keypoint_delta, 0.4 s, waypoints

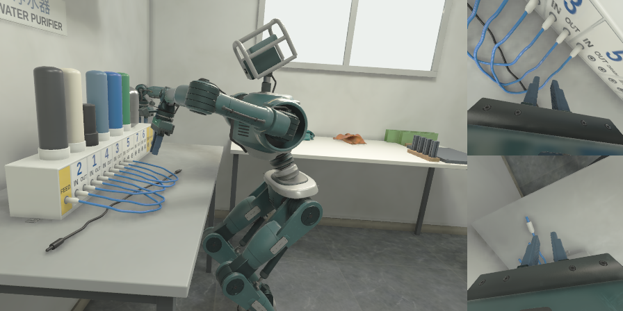R -477 280 1652, 1 100 2, 98 -1 -18, 23. L -279 267 1116, -24 96 -10, -46 -3 89, 23. Base. Camera 363, 2 23 97, 100 -7 0

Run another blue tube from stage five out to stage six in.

R500500500 L500500500 B495458524
